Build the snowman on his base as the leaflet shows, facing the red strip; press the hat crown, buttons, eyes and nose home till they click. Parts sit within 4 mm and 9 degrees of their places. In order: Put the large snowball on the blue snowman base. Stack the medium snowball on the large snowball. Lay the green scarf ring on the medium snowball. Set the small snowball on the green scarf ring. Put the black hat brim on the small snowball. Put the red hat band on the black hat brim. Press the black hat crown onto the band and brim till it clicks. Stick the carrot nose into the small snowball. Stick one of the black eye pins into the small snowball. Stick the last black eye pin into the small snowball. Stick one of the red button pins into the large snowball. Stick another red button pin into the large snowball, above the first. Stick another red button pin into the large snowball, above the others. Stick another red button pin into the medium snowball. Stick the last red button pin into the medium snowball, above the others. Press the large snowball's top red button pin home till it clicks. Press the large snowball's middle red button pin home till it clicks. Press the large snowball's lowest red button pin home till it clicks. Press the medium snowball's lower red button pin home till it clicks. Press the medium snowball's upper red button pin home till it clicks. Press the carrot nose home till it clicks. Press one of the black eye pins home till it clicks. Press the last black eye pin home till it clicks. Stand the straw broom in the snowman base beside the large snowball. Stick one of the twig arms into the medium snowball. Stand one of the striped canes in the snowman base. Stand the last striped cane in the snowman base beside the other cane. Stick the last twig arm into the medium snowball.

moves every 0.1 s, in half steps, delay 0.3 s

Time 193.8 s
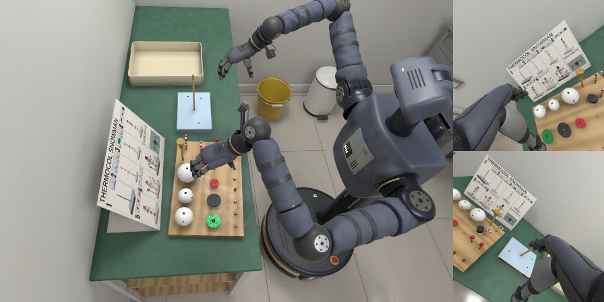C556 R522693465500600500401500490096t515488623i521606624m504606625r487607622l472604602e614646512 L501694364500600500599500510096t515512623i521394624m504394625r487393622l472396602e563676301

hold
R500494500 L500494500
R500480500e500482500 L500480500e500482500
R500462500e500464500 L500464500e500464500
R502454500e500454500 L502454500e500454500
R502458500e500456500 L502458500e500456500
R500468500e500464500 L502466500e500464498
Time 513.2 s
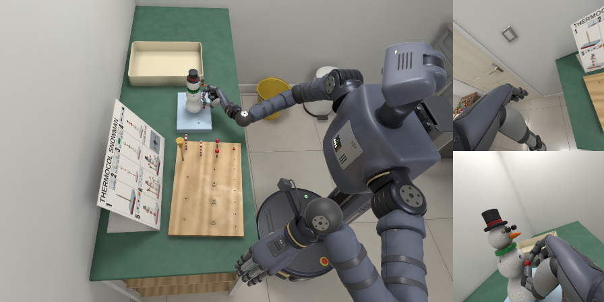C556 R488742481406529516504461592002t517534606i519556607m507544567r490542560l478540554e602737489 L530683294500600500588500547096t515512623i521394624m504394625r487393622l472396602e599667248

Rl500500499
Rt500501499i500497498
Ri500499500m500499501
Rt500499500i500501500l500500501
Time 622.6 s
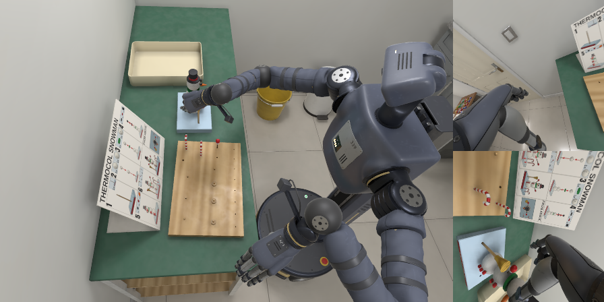C556 R481717451490558581415537463071t515488623i515604624m506543577r490541566l478539560e551706480 L530683294500600500588500547096t515512623i521394624m504394625r487393622l472396602e600667248

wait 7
R515496490497500499500t500509501i500496501
R532494477491498499500t500516501i500488501
R543496461483494500500t500515501i500488501
R545500452472490500500t500513500i500491499
R542506449468488500500t500514500i500491499
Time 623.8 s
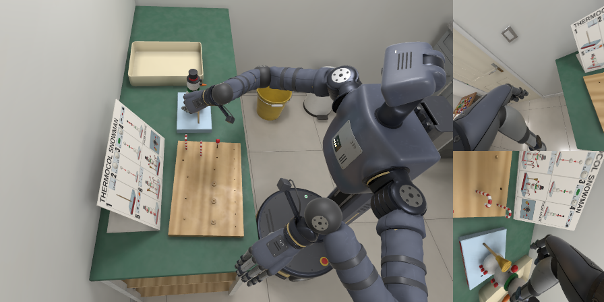C556 R483716450490560580415537462064t515493624i515600625m506543574r490541566l478539560e551706480 L530684294500600500588500547096t515512623i521394624m504394625r487393622l472396602e600667248

R535510452466488501500t500514500i500489500e519544488
R526516453466488501500t500513500i500487500e523556478
R521520455467488498500t500510500i500488500e525556477
R515524457467490498500t500504500e529550480
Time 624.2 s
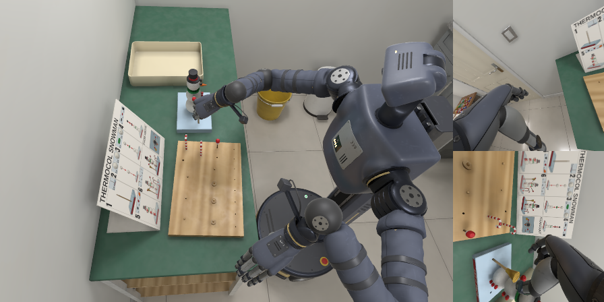C556 R492717439484574565418527449038t515512624i515586625m506543574r490541566l478539560e553711480 L530683294500600500588500547096t515512623i521394624m504394625r487393622l472396602e600667248

R509530458466490501500m500500499l501500499e533548485
R503536458466488501500i500497500m500501500l501500500
R496544463466488501500t501501500
R483552468468490500500t501506499i501493499m500500498r500500498l500501498
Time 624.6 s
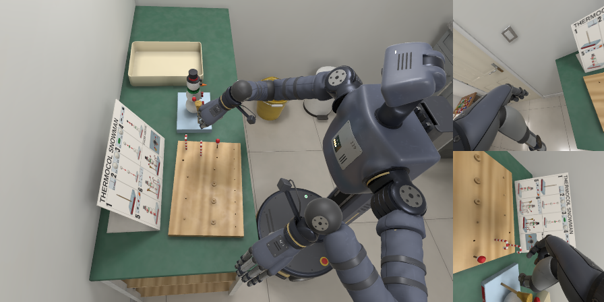C556 R496723429480588543423513438021t515522624i515573625m506543574r490541566l478539560e559722475 L530683294500600500588500547096t515512623i521394624m504394625r487393622l472396602e599668248

R474558474472490500500t500501500i500499500m500500501r500500501l500501500
R474550483483494500500t500505499i500495499m500500499r500500499l500500499
R477538492492498501500t500498500i499502500m500500501r500500501l500499501
R487520499t500503500i500497500
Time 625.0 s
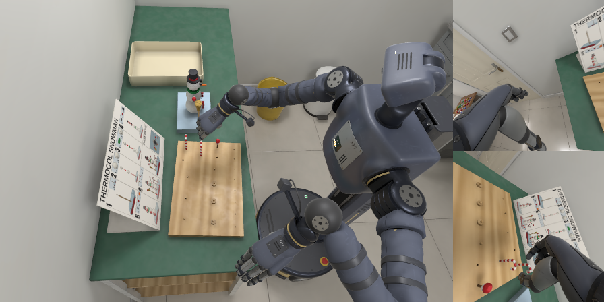C556 R493733420477596519428497430016t515525624i516568625m506544573r490541565l479539559e567731474 L530683294500600500588500547096t515512623i521394624m504394625r487393622l472396602e599668248

R496506500t500505499i500495499m500500497r500500497l501500498
Rm500500497r500500497
Rt500497501i500502501m500500502r500500501l500500501
Rm500500502r500500502l500500502
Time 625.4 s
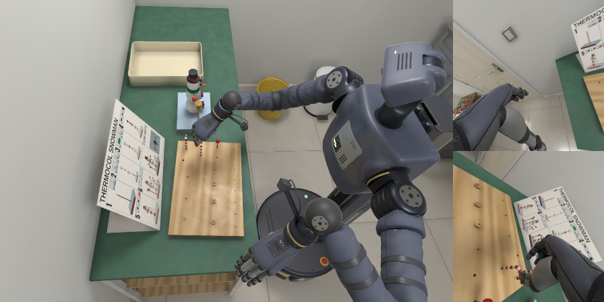C556 R490740418477596513430493429015t515526624i515568625m506543573r490540565l478539559e570734472 L530684294500600500588500547096t515512623i521394624m504394625r487393622l472396602e599668248

Rm500500502r500500502
Ri499501500m500500501r500500501
hold
R500502500
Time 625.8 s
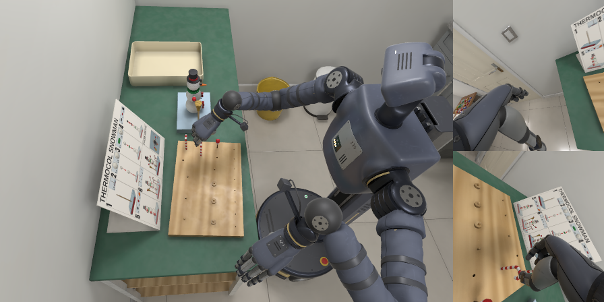C556 R489739418477596513430492429016t515525625i515568626m506543573r490540565l479539559e570734472 L530683294500600500588500547096t515512623i521394624m504394625r487393622l472396602e599668248

R500518500
R502536499501502502500
R503544501
R502540499501502502500
R502532499
R502522499
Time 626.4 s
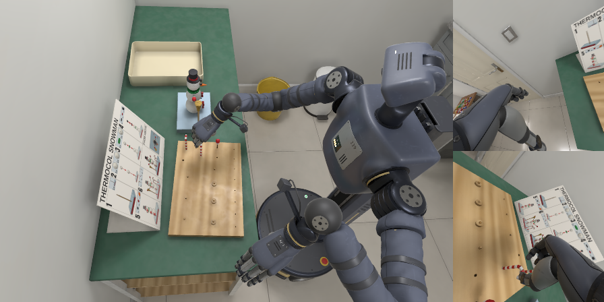C556 R489743418476596513429492430016t515525625i515569626m506543574r490540566l479539559e572736472 L530684294500600500588500547096t515512623i521394624m504394625r487393622l472396602e599668248

R500512500
hold
R500500500
Rt500506500i500495500
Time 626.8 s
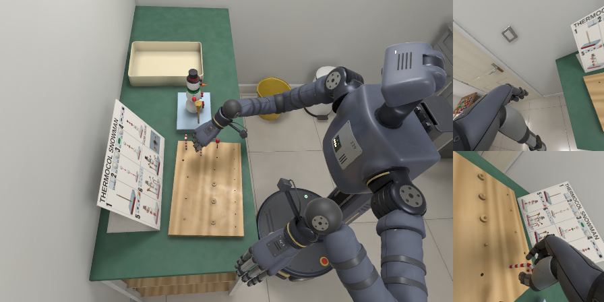C556 R490750418476596514429492430016t515525625i515569626m506543574r490540566l479539559e575738472 L530683294500600500588500547096t515512623i521394624m504394625r487393622l472396602e599668248

Rt500507500i500494500
Ri501494500
Rt500506500i501494500
Rt500505500i501494500
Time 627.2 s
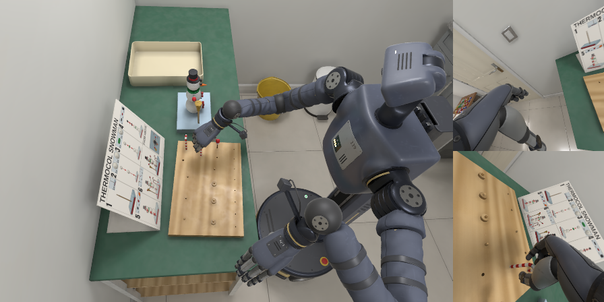C556 R490751418476596514429492430013t515527625i515566626m506543574r490540566l479539559e576738472 L530683294500600500588500547096t515512623i521394624m504394625r487393622l472396602e599668248

Rt500505500i500494500
Rt500506500i501494500
Rt500506500i501494500
Rt500503499i500496499
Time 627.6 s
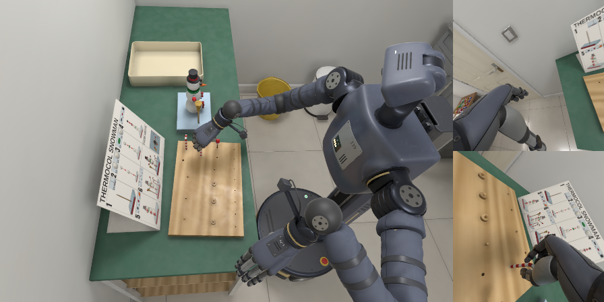C556 R490751418476596514429492430002t515535625i516559626m506543574r490540566l479539559e576738472 L530683294500600500588500547096t515512623i521394624m504394625r487393622l472396602e599668248

Rt501508497i501491496m500500499r500500499l500500499
Rt501513495i502486494m500500497r500500497l501500497
Rt502515494i503486494
Rt502516494i503485494m500500497r500500497l501501497
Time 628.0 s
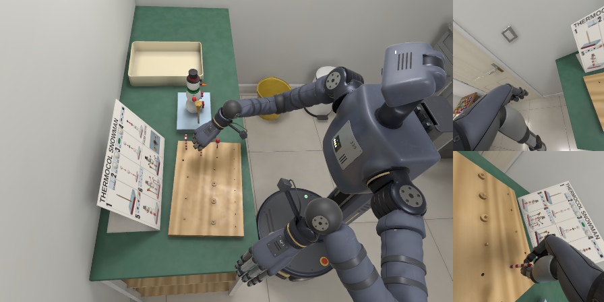C556 R490750418475596514429492430000t515537625i516556626m506543574r490540566l479539559e576738472 L530683294500600500588500547096t515512623i521394624m504394625r487393622l472396602e599668248

Rm500500497r500500497l501500497
Rt501515495m500500497l500500498
Rm500500497r500500497l500500498
hold
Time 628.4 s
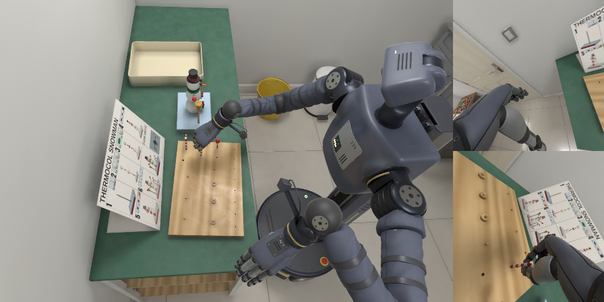C556 R490751418475596514429492430000t515538624i517555626m506543571r490540562l479540556e576738472 L530683294500600500588500547096t515512623i521394624m504394625r487393622l472396602e599668248

R500498500t502515495m500500497r500501497l500501498
R500492500
R500484500m500500497r500501498l500501498
R501478502
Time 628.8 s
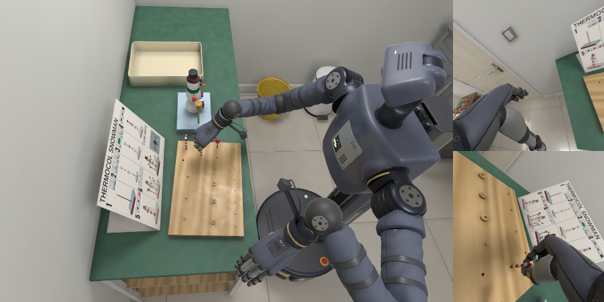C556 R490751418475596514429492430000t515538624i517555626m506543567r490540559l479540553e576738472 L530683294500600500588500547096t515512623i521394624m504394625r487393622l472396602e599668248

R501478502
R500480500t503515495m500501499r500501499l500501499
R498480501
R488470503e479484502
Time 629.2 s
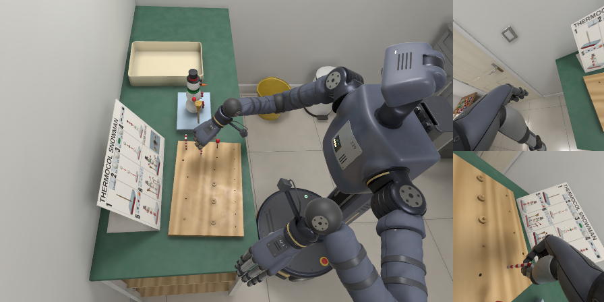C556 R490747418475596514429492430000t515538624i517555626m506543564r490541557l478541551e574737472 L530683294500600500588500547096t515512623i521394624m504394625r487393622l472396602e599668248

R474458506e466476501
R457440515
R444426527
R438420538500498500500
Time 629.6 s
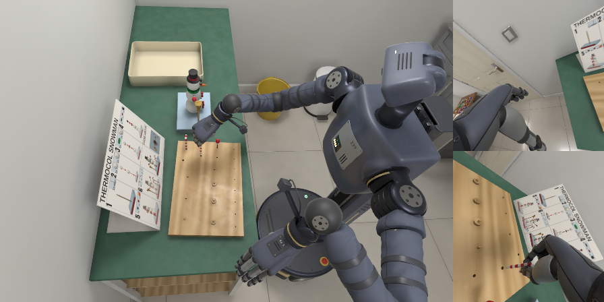C556 R488742418475596514429492430000t516538625i518555626m506544563r490542556l478542551e572735472 L530683294500600500588500547096t515512623i521394624m504394625r487393622l472396602e599667248

R439422546
R441426558502498499500
R442432566503498501500
R444440576501498502500
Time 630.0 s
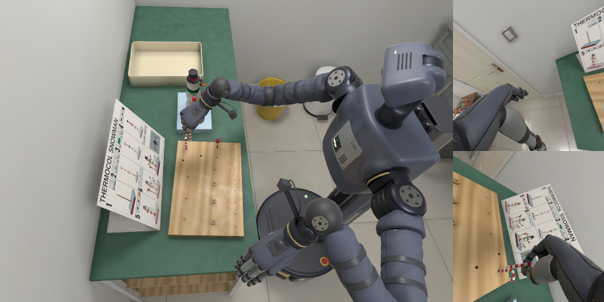C556 R476726425476596514430492429000t516538624i518555626m506544563r490542556l478542551e560727471 L530684294500600500588500547096t515512623i521394624m504394625r487393622l472396602e599668248

R449448583501498502500
R454456589503498501500
R458464594503498501500
R463474601501496502500
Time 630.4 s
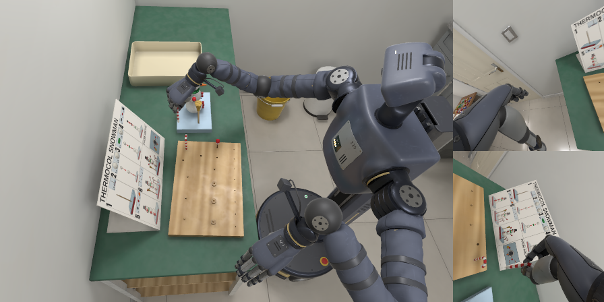C556 R464713439475596514431493428000t516538624i518555626m506544563r490542556l478542551e551714473 L530684294500600500588500547096t515512623i521394624m504394625r487393622l472396602e599668248

R469484605t504515495m500501499r499501500
R476498607502498499500
R485510607502498499500
R495524605503498501500
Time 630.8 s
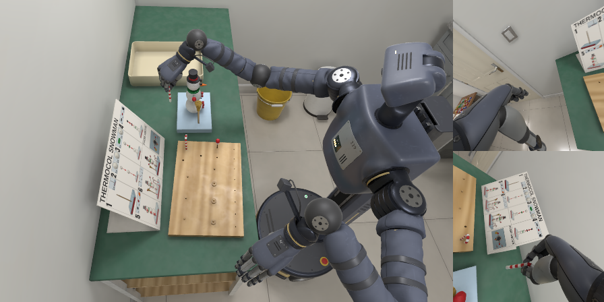C556 R455706460475596515433493426000t516538624i518555626m506544563r490542556l478542551e548703477 L530684294500600500588500547096t515512623i521394624m504394625r487393622l472396602e599668248

R504536602503498501500
R517554592503498501500
R530566581
R540578564502498499500
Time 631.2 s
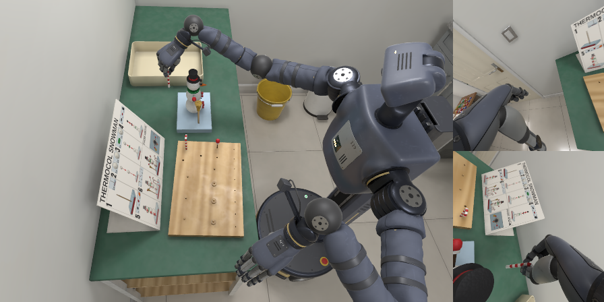C556 R453709482475596515434494425000t517538625i518555626m506545562r490543556l478542551e548696483 L530684294500600500588500547096t515512623i521394624m504394625r487393622l472396602e599668248

R547584548e549552526
R552588529
R553584513
R543566504
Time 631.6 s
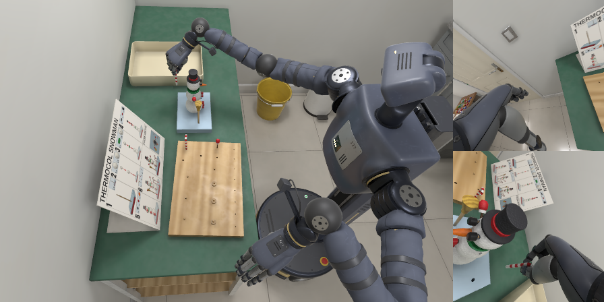C556 R459724498475595516435495424000t517538625i518555626m506545562r490543556l478542551e555700490 L530683294500600500588500547096t515512623i521394624m504394625r487393622l472396602e599668248

R530544501
R516522498
R506508498
hold
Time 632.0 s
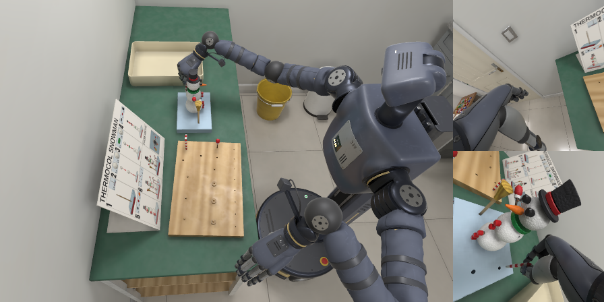C556 R469740501474595516435495424000t517538625i518555626m506545562r490543556l478542551e567712494 L530683294500600500588500547096t515512623i521394624m504394625r487393622l472396602e600667248

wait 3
R500502500500502500500
R500502500500504500500
R500502500500506500500
R500502500500506500500
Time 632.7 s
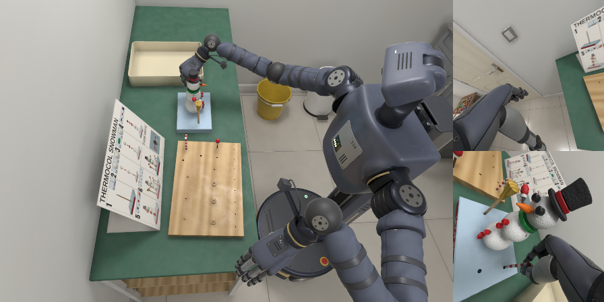C556 R471741501475595516435495424000t517538625i518555626m506545562r490543556l478542551e570714495 L530683294500600500588500547096t515512623i521394624m504394625r487393622l472396602e600667248

R500502500501504502500
R500502500501504502500
R500502500502504499500
R500502500502504499500
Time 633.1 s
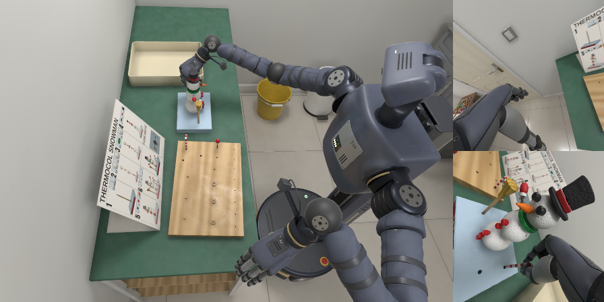C556 R470742501475595517432495427000t517538625i518555626m506545562r490543556l478542551e570715495 L530683294500600500588500547096t515512623i521394624m504394625r487393622l472396602e600667248

R499502498500506500500
hold
R502502499500504500500
R500502500500504500500
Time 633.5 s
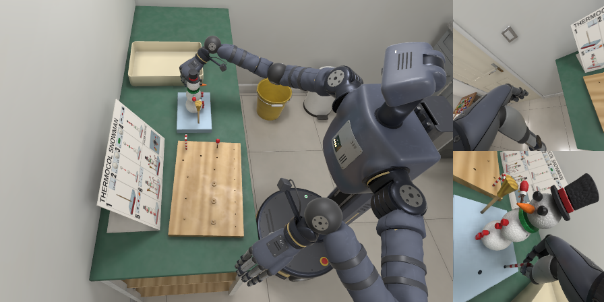C556 R470742501475595519430496429000t517538625i518555626m506545562r490543556l478542551e571715495 L530683294500600500588500547096t515512623i521394624m504394625r487393622l472396602e600667248

R500502500500504500500
R500502500500504500500
R500502500500504500500
R498504501
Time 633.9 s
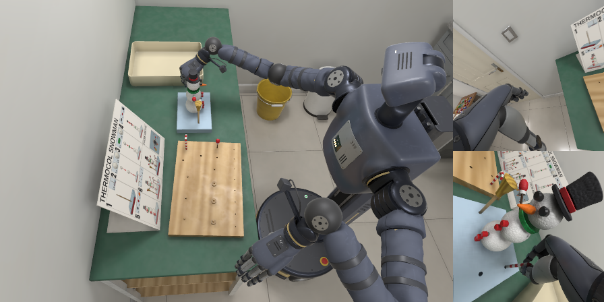C556 R471743501476595519428496431000t517538625i518555626m506545562r490543556l478542551e572716495 L530683294500600500588500547096t515512623i521394624m504394625r487393622l472396602e600667248

R497506499
R497508499
R500508500
R500506500
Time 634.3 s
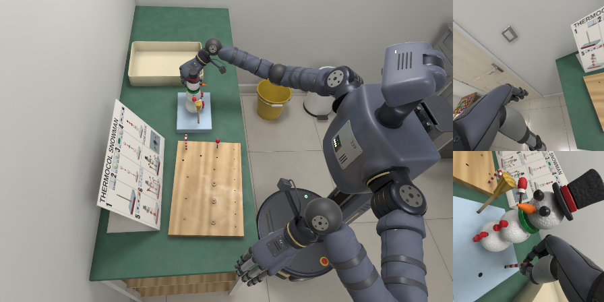C556 R470744501477595520426496433000t517538625i518555626m506545562r490543556l478542551e572716495 L530683294500600500588500547096t515512623i521394624m504394625r487393622l472396602e600667248

hold
hold
hold
hold
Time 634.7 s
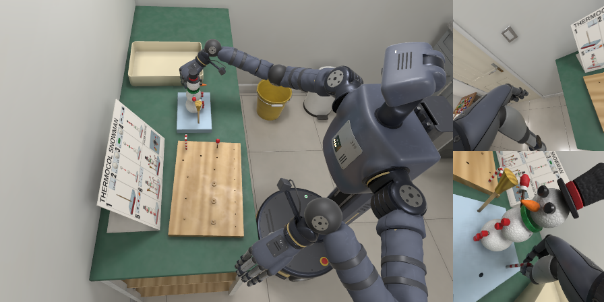C556 R470745501477595520426496433000t517538625i518555626m506545562r490543556l478542551e572717494 L530683294500600500588500547096t515512623i521394624m504394625r487393622l472396602e600667248

R502510499
R503520501
R501520502
R500512500
R499506498
hold
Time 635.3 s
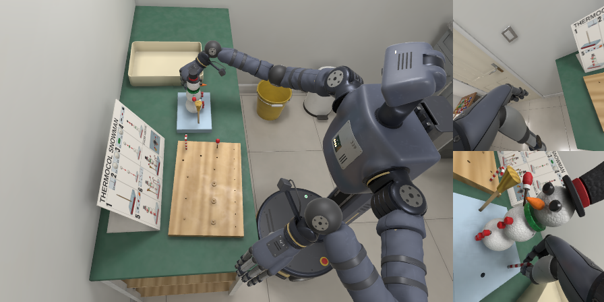C556 R470747501477595520426496433000t517538625i518555626m506545562r490543556l478542551e572717494 L530683294500600500588500547096t515512623i521394624m504394625r487393622l472396602e600667248

hold
hold
hold
Rt501508498i500493498
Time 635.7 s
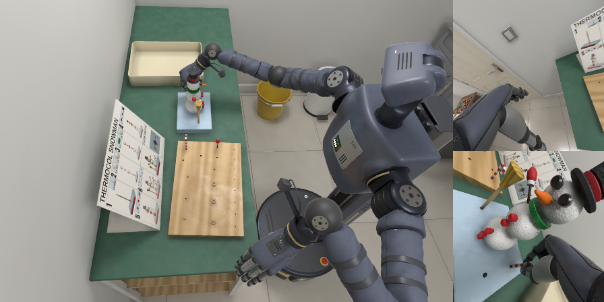C556 R470749501477595520426496433000t517538625i518555626m506545562r490543556l478542551e572718494 L530683294500600500588500547096t515512623i521394624m504394625r487393622l472396602e600667248

Rt499500500i500499500
Rt500498500i500501500
Rt500497500i500502500
Rt501497499i500503499
Rt500493499i499508499m500500502r500499502l500499501
Rt499492500i499509500m500497504r500499504l501498505
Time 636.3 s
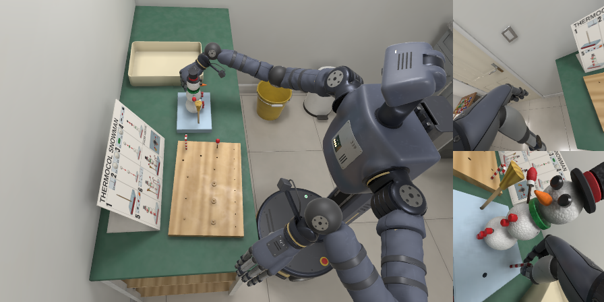C556 R470749501477595520426496433000t516536625i517557626m506545562r490543556l478542551e572718494 L530683294500600500588500547096t515512623i521394624m504394625r487393622l472396602e600667248

Rm500499505l500499504
Rt499497500i499503500m500499507r500499506l501498504
Rt499499500m500500503l501499504
Ri499500500m500498504r500499504l501499504
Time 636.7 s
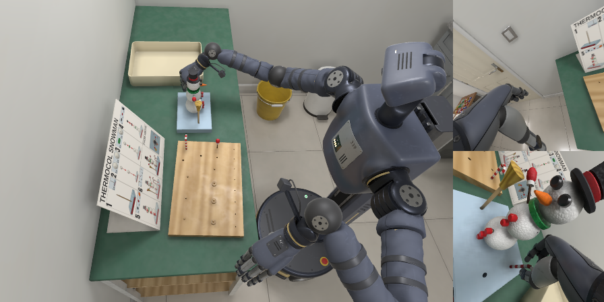C556 R470749501477595520426496433009t517530624i516564625m506544564r490542558l478541552e572718494 L530683294500600500588500547096t515512623i521394624m504394625r487393622l472396602e600667248

Rm500499503
Rm500500502r500500502
Rm500501502l500500501
Rr500500501
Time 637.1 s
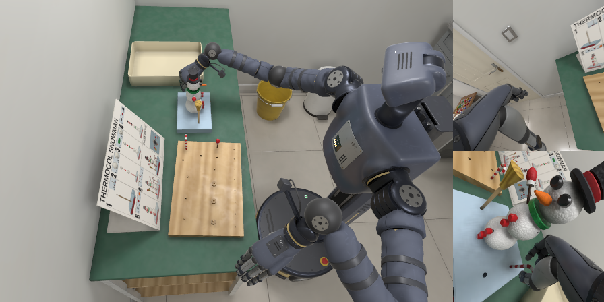C556 R470749501477595520426496433013t515527624i516567625m506543570r490541564l479539558e572718494 L530683294500600500588500547096t515512623i521394624m504394625r487393622l472396602e600667248

R500490500m500501502
R500470500
R501450502
R502438499
R502440499
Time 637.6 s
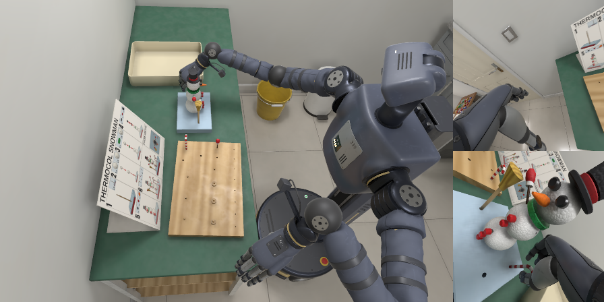C556 R470748501477595520426496433014t515527625i515567626m507543574r490541566l478539560e572718494 L530683294500600500588500547096t515512623i521394624m504394625r487393622l472396602e600667248

R500448500e488486503
R500466500
hold
hold
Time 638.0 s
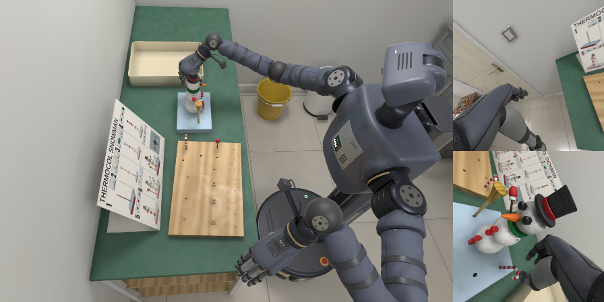C556 R470736501477595520426496433014t515527625i515567626m507543574r490541566l478539560e571714496 L530683294500600500588500547096t515512623i521394624m504394625r487393622l472396602e600667248

R500500500
hold
R500510500
R500528500
R501544502
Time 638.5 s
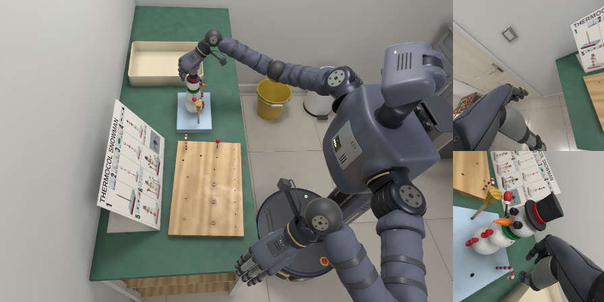C556 R470732501477595520426496433014t515527625i515567626m507543574r490541566l478539560e570713496 L530683294500600500588500547096t515512623i521394624m504394625r487393622l472396602e599668248

R501554502
R503552501
R503544501
R501534502
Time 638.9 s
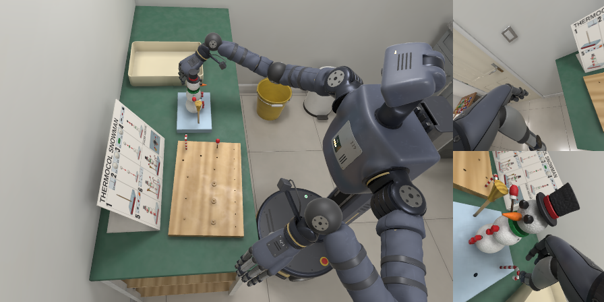C556 R470739501477595520426496433014t515527625i515567626m507543574r490541566l478539560e571714496 L530683294500600500588500547096t515512623i521394624m504394625r487393622l472396602e599668248

R500528500
R500518500
hold
hold
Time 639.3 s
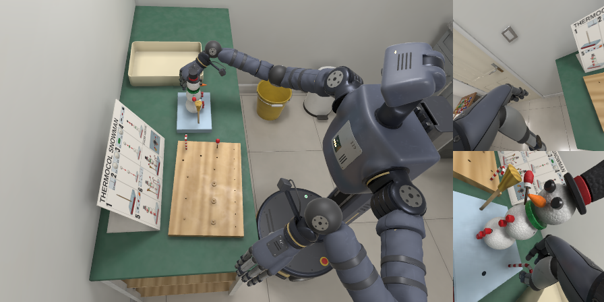C556 R470747502477595520426496433014t515527625i515567626m507543574r490541566l478539560e573718494 L530683294500600500588500547096t515512623i521394624m504394625r487393622l472396602e599668248

Rt500505500i500495500
Ri500494500
Rt500505500i501494500
Rt500505500i501494500
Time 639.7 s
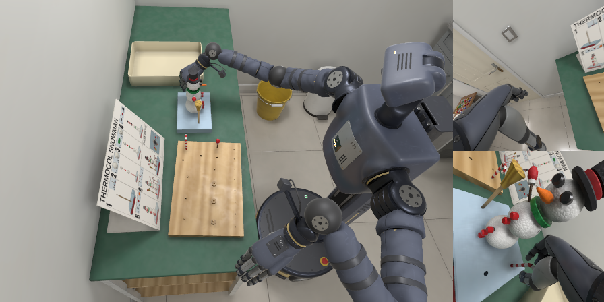C556 R470750502477595520426496433014t515527625i515567626m507543574r490541566l478539560e573718494 L530683294500600500588500547096t515512623i521394624m504394625r487393622l472396602e599668248

Rt500505500i501494500
Rt499505500i500494500
Rt499505500i500494500
Rt500502499i500497499
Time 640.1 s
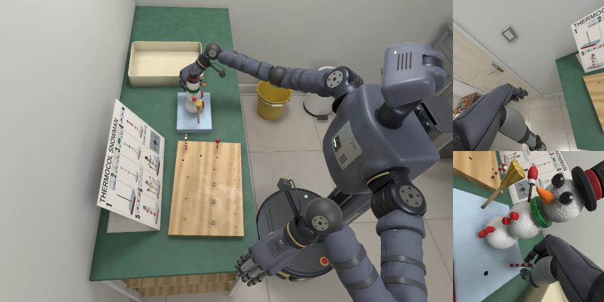C556 R470750502477595520426496433003t515533625i516559626m507544574r490541566l478539560e573718494 L530683294500600500588500547096t515512623i521394624m504394625r487393622l472396602e599668248

Rt501505498i501493497
Rt501509497i502490496m500500497r500500497l501501498
Rt501512496i502488495
Rm500500497r500500497l501501497
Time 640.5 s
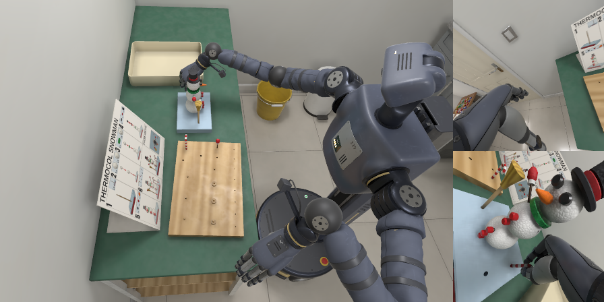C556 R470749501477595520426496433000t515536625i516556626m507544574r490541566l478539560e573718494 L530683294500600500588500547096t515512623i521394624m504394625r487393622l472396602e599668248

Rt501512496i502488496m500500497r500500497
Rm500500497l501500498
Rm500500497r500500497l500500498
hold
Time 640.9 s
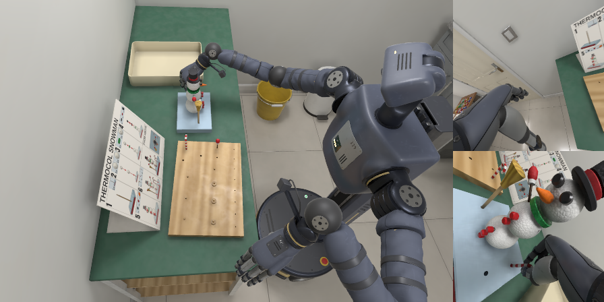C556 R470750502477595520426496433000t515537624i516555625m507544571r490541563l479540557e573718494 L530683294500600500588500547096t515512623i521394624m504394625r487393622l472396602e599668248

Rm500500497r500501497l500500498
R500500500500498500500
R500500500500494500500m500500497r500501497l500501498
R500500500500494500500
R500500500502496499500m500501498r500501498l500501498
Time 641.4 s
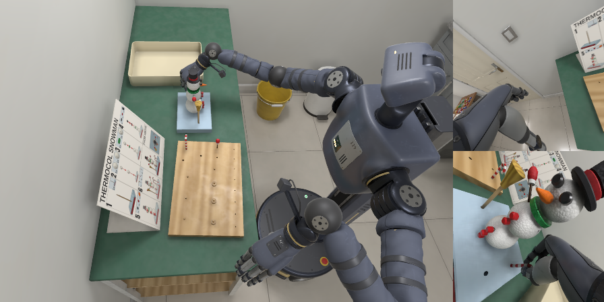C556 R470750502477595520426496433000t515537624i516555626m507544566r490541559l479540554e573718494 L530683294500600500588500547096t515512623i521394624m504394625r487393622l472396602e599668248

R501500502502496499500
R501500502500496500500
R500500500500494500500
R500500500500494500500
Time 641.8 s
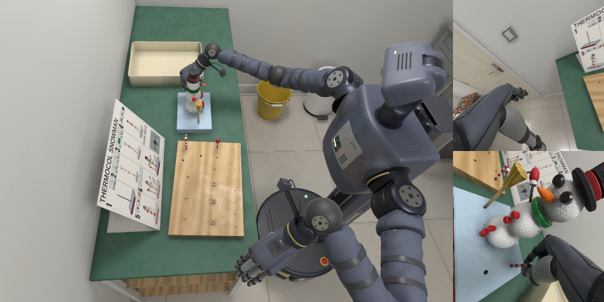C556 R470750502476595519429496430000t515537624i516555626m507544564r490542556l478541552e572718494 L530683294500600500588500547096t515512623i521394624m504394625r487393622l472396602e599668248

R500500500500496500500
R500500500500496500500
R500500500500496500500
R500500500500494500500
